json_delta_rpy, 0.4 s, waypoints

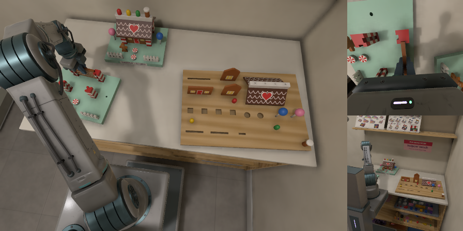R 568 327 80, 0 0 -100, 99 -13 0, 7. Base. Camera 144 -149 797, 34 5 -94, 13 -99 0

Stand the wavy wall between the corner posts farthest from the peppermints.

{"arm": {"position": {"x": -0.5, "y": -0.7, "z": -0.2}, "grip": 0.20}}
